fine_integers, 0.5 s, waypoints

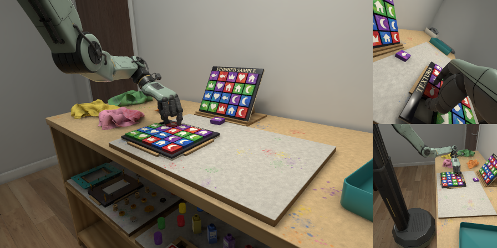R 583 115 54, 5 -20 -98, -2 -98 20, 29, tips 20 23 148, 20 89 150, 8 53 80, -14 50 72. Base. Camera -26 -542 348, 68 65 -33, 68 -73 -5
58280,11475,5374,29430,-156,797,2882,1991,2333,14836,1976,8922,14989,837,5327,8017,-1369,5042,7151,0,0,0

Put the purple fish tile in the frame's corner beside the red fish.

59824,10505,7511,29629,-9,1282,3258,1994,2101,14837,1976,9164,14989,838,5262,8834,-1364,4845,7902,0,-1,-1
